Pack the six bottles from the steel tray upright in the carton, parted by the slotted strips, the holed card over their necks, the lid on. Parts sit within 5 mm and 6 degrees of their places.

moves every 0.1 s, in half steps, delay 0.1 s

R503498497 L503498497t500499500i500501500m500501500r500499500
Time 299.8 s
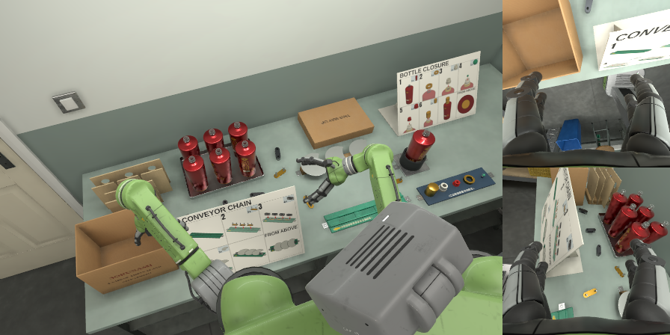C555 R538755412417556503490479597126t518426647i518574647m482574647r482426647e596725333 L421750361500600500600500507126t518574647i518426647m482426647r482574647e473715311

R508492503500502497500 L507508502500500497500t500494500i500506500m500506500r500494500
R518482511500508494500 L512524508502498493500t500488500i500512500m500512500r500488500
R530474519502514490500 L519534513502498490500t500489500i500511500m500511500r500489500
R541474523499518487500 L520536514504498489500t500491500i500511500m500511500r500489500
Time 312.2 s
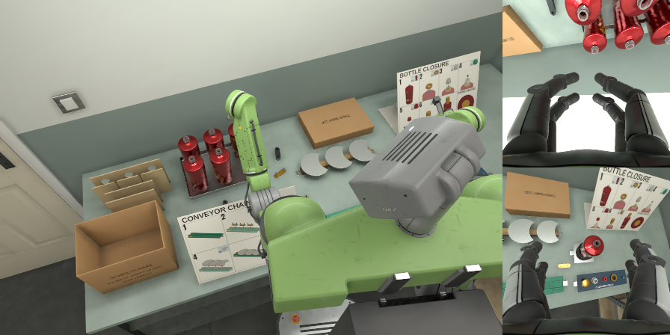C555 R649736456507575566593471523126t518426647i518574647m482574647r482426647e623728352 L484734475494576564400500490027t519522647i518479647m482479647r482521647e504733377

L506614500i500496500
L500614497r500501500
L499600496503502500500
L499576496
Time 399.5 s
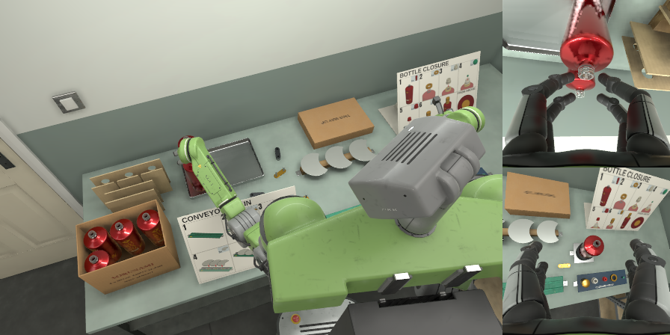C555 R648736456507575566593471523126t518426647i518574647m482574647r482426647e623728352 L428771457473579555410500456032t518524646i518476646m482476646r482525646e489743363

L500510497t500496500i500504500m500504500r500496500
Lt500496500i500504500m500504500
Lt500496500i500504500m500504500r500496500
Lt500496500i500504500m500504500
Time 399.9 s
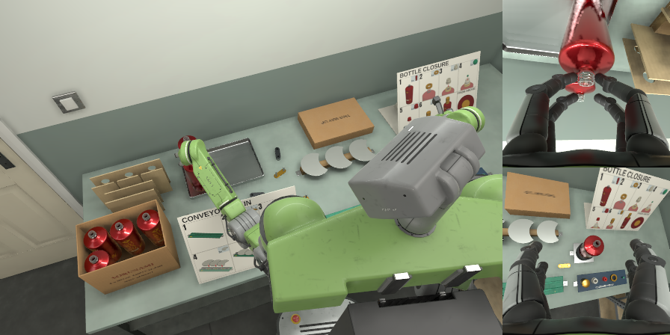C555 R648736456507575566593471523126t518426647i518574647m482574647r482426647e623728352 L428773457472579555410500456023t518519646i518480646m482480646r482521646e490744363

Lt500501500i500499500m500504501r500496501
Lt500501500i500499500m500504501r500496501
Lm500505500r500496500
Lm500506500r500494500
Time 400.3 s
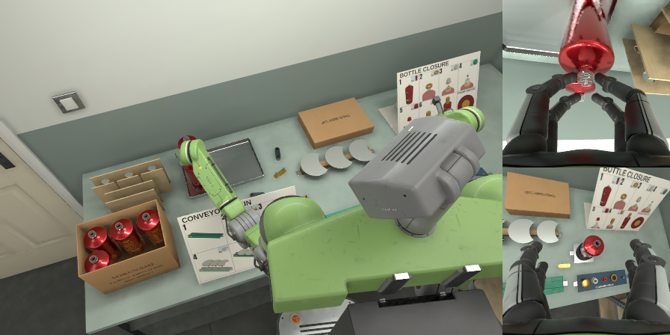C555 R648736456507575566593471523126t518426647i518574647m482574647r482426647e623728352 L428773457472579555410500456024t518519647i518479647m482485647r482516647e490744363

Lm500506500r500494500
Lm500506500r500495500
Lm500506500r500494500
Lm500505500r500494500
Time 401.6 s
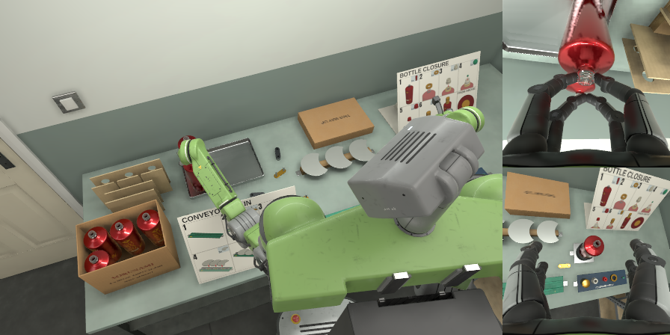C555 R648736456507575566593471523126t518426647i518574647m482574647r482426647e623728352 L428771457473579555410500456018t518516646i518482646m482496646r482506646e490744363

L499384477500496500500e483468514
L495372467500494500500e478464517
L489366454500490500500
L483368441499486498500
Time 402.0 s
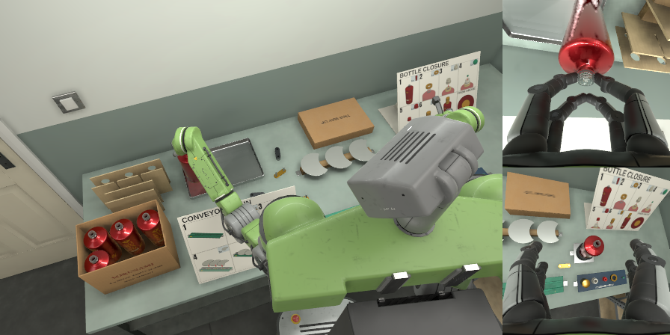C555 R648736456507575566593471523126t518426647i518574647m482574647r482426647e623729352 L427751453470578555412500453018t518516646i518482646m482496646r482506646e487738365

L477370425499484498500
L474376409500480500500
L469394394500478500500
L466416387499476498500
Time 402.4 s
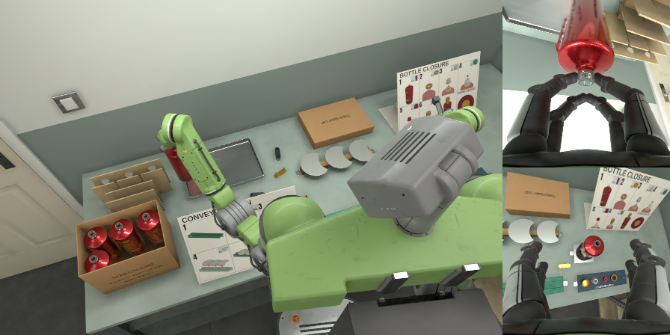C555 R648736456507575566593471523126t518426647i518574647m482574647r482426647e623729352 L422725439465578551418500443018t518516646i518482646m482496646r482506646e482728364

L464446383499474498500
L463468378499472498500
L463486375499472498500
L463492375499472498500
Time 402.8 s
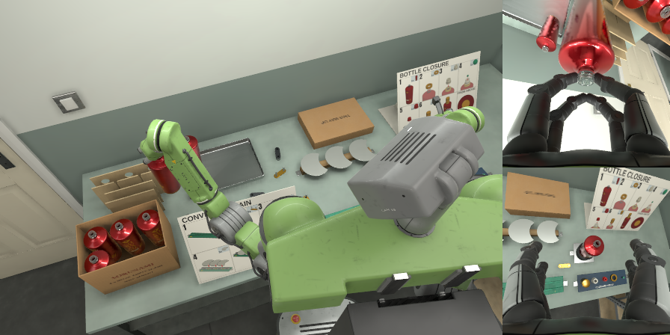C555 R648736456507575566593471523126t518426647i518574647m482574647r482426647e623729352 L414714415456578544429500429018t518516646i518482646m482496646r482506646e480724356

L465496380497474500500
Re501498502 L468496387498474501500e493508461
L471496396500476500500
L475496408499478498500
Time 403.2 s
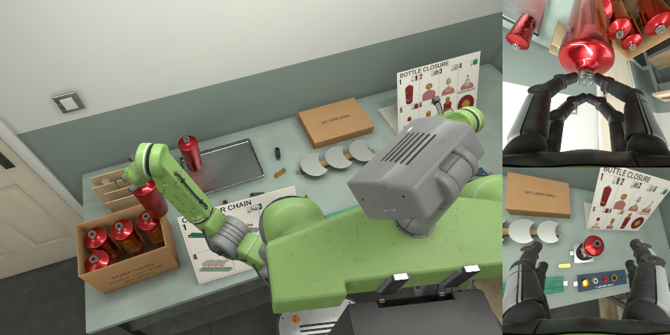C555 R648736456507575566593471523126t518426647i518574647m482574647r482426647e623728352 L406713391449578535443500418018t518516646i518482646m482496646r482506646e479725346

L480496422499482498500
L485494437500486500500
L491494453500490500500
L495498467500492500500
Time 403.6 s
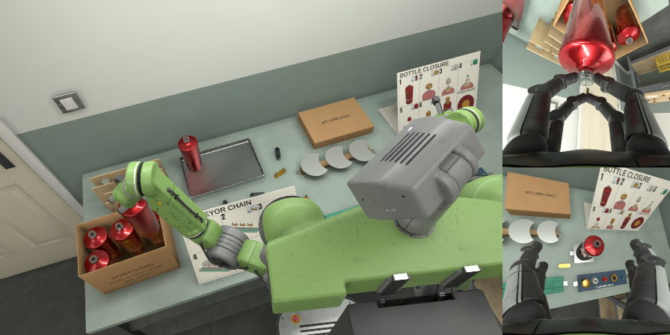C555 R648736456507575566593471523126t518426647i518574647m482574647r482426647e623728352 L400714374445578529454501411018t518516646i518482646m482496646r482506646e478726339

L499510480
L499522487497498500500
L502516493497498500500
hold
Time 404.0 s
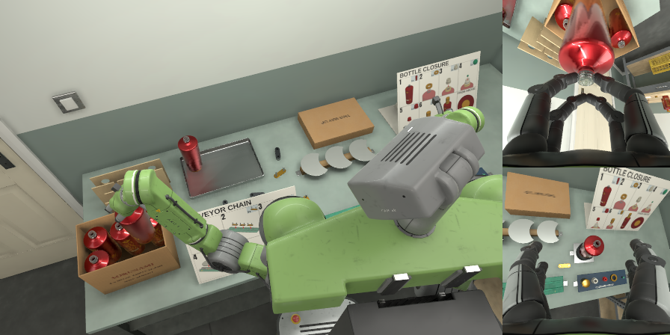C555 R648736456507575566593471523126t518426647i518574647m482574647r482426647e623728352 L399716370444579526458500409018t518516646i518482646m482496646r482506646e478728338

hold
hold
hold
L505522496
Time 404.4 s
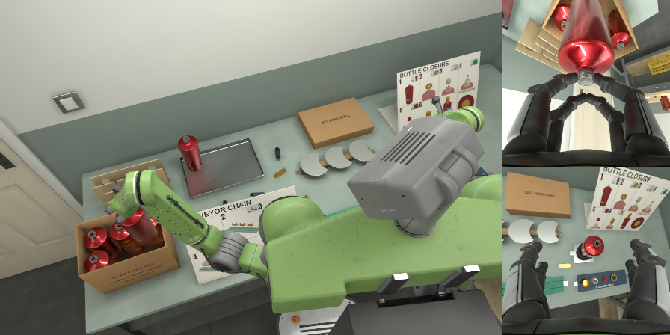C555 R648736456507575566593471523126t518426647i518574647m482574647r482426647e623728352 L399717370444579526458500409018t518516646i518482646m482496646r482506646e479728338

L505552496
L506580498
L506588498
L507594496
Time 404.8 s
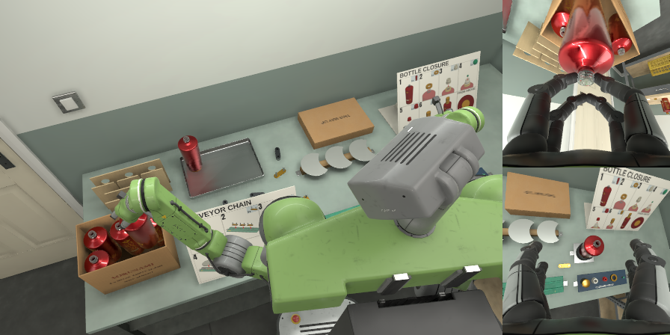C555 R648736456507575566593471523126t518426647i518574647m482574647r482426647e623728352 L399727370444579526458500409018t518516646i518482646m482496646r482506646e482736336

Re498500501 L509594495e539562487
L509596495
L507594496
L506586498
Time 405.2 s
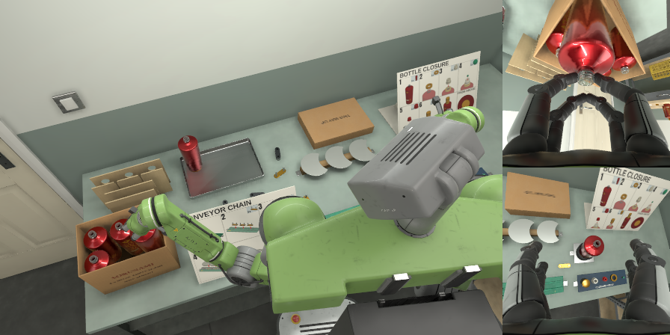C555 R648736456507575566593471523126t518426647i518574647m482574647r482426647e623728352 L400748369444579526458500409018t518516646i518482646m482496646r482506646e490748333

L506574498
L506564498
L503556497
L503542497
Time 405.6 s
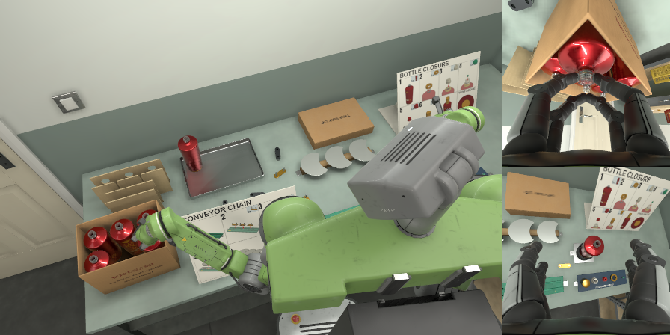C555 R648736456507575566593471523126t518426647i518574647m482574647r482426647e623728352 L400766369444579526458500409018t518516646i518482646m482496646r482506646e498755331

L505528496
L506510498
hold
L503498497
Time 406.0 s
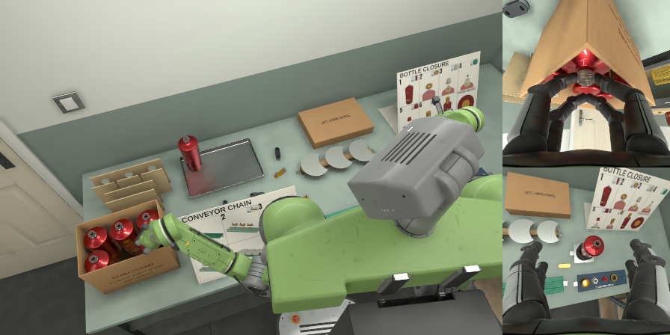C555 R648736456507575566593471523126t518426647i518574647m482574647r482426647e623728352 L400773369444579526458500409018t518516646i518482646m482496646r482506646e501757330

hold
L502502499t500485494i501524490m500523487r500478488
Lt500495498i500509497m500508496r500492496
L503500497501500502500t500501500i500499500m500499500r500501500
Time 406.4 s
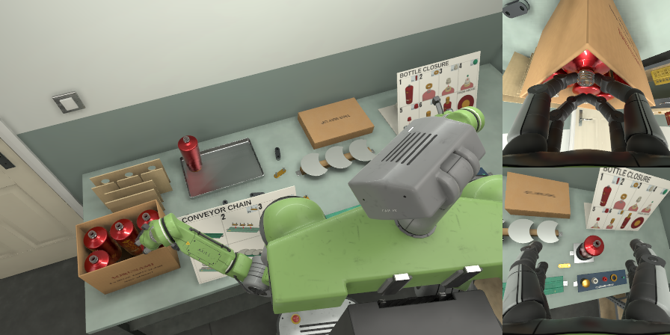C555 R648736456507575566593471523126t518426647i518574647m482574647r482426647e623728352 L400773369444579526458500409018t518516646i518482646m482496646r482506646e501757330

L503500497t500501500m500499500r500501500
Lt500501500i500498500m500499500r500501500
Lt500501500i500498500m500498500r500502500
Lt500505500i500495500m500494500r500507500
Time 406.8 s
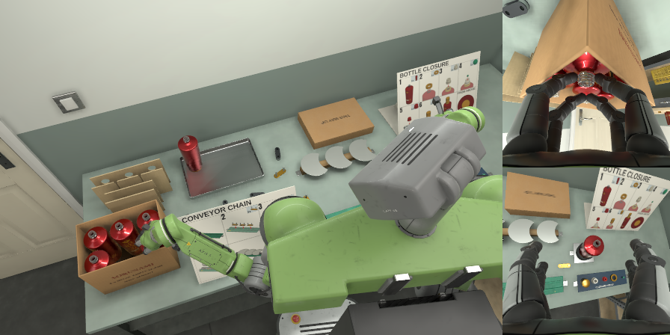C555 R648736456507575566593471523126t518426647i518574647m482574647r482426647e623728352 L400773369443578526458500409024t518519647i518479647m482493647r482508646e501757330

Lt500508500i500493500m500487500r500513500
Lt500506500i500492500m500486500r500512500
Lt500501500i500492500
hold
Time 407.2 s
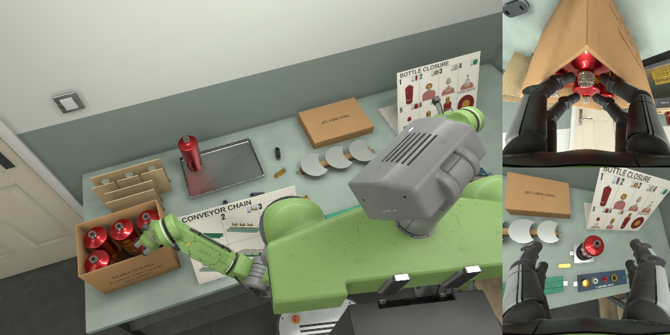C555 R648736456507575566593471523126t518426647i518574647m482574647r482426647e623728352 L400773369443578526458500409034t518526646i518476646m482481647r482520646e501757330

Lt500498500i500499501r500502500
Lt500497499i500503499m500504498r500496499
L503496500t500495499i500507499m500508498r500492498
L503480500t500498499i500504499m500504499r500496499
L503460503t500503501i500498501m500496501r500504501
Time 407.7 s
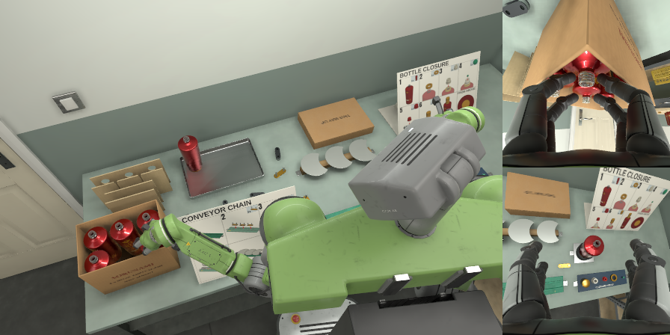C555 R648736456507575566593471523126t518426647i518574647m482574647r482426647e623728352 L400773369444578526458500409028t518522646i518478645m482482645r482519645e501757330

L505440515500504500500t500506501i500494501m500490501r500510501
L506432532500506500500i500494501m500491501r500509501
L510444555500510500500
L514466578501514502500
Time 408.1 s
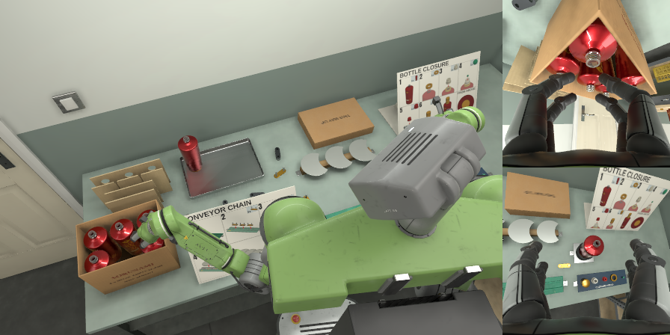C555 R648736456507575566593471523126t518426647i518574647m482574647r482426647e623728352 L401762373444578527456500410035t518526647i518475646m482476646r482525646e497754332

L516484598501516502500
L519494611503518500500
L521498619503520500500
L521498619503522503500
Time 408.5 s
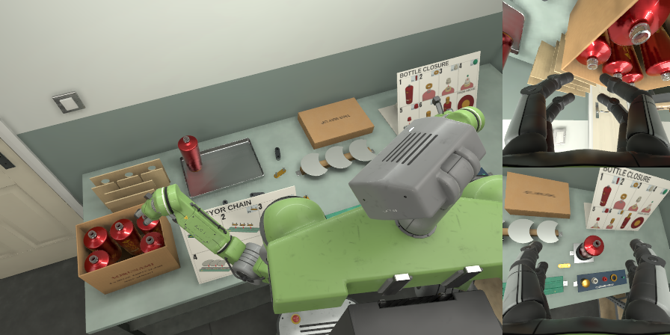C555 R648736456507575566593471523126t518426647i518574647m482574647r482426647e623728352 L404758393447578534447500415038t518527647i518473646m482474646r482527646e493751339

L521498619503522503500
L521496619504522502500
L523498621503520500500
L521498619501520502500
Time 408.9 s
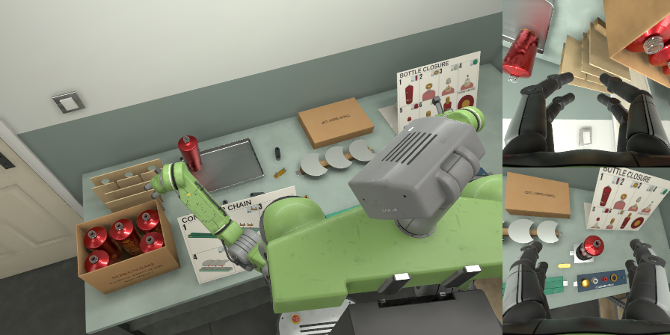C555 R648736456507575566593471523126t518426647i518574647m482574647r482426647e623728352 L408758418452577542435500424038t518527647i518473646m482474646r482527646e490748348

L521498619503522503500
L521496619504522502500
L521496619504520502500
L521496619503520503500
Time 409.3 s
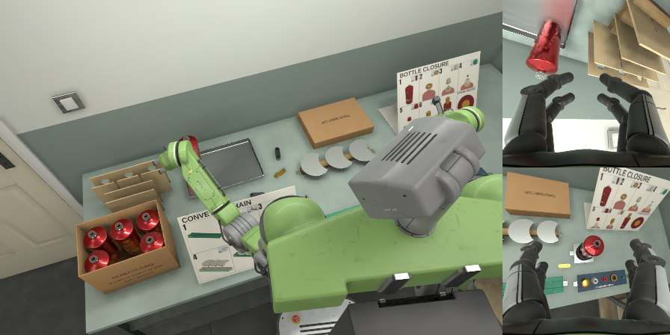C555 R648736456507575566593471523126t518426647i518574647m482574647r482426647e623728352 L413758444458576549424500435038t518527647i518473646m482474646r482527646e486742361

L521498616503520503500
L520502612504520502500
L519516598504518502500
L516530579501514502500
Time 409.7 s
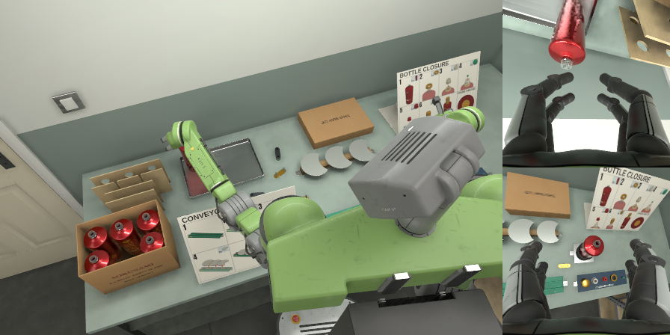C555 R648736456507575566593471523126t518426647i518574647m482574647r482426647e623728352 L417758469464575555416500446038t518527647i518473646m482474646r482527646e483733374

L510536552501510502500
L506534532503508500500
L503522513
hold
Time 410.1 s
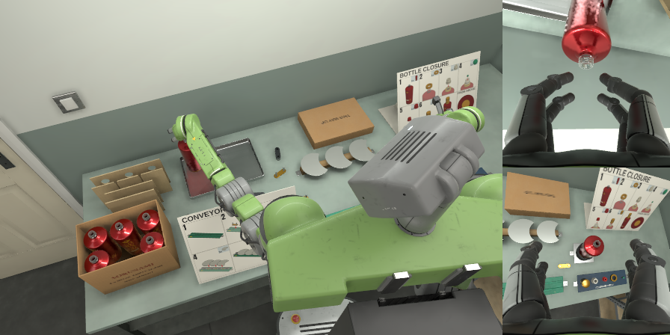C555 R648736456507575566593471523126t518426647i518574647m482574647r482426647e623728352 L420765482469575559412500453038t518527647i518473646m482474646r482527646e481727381

L500500497501500502500
hold
hold
hold
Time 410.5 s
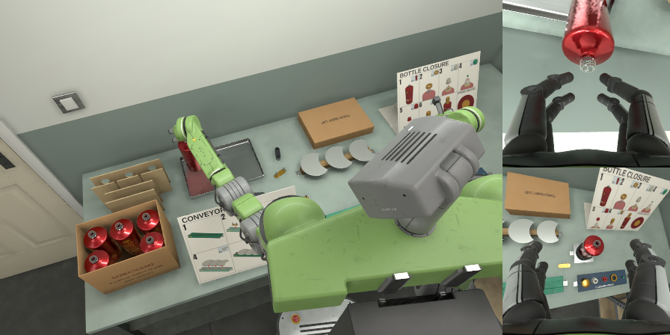C555 R648736456507575566593471523126t518426647i518574647m482574647r482426647e623728352 L420767483469574559412500453038t518527647i518473646m482474646r482527646e481727381

L499512498t500495500i500505500m500504500r500496500
L497526497
L499530496t500495500i500505500m500504500r500496500
L500520497t500495500i500505500m500504500r500496500
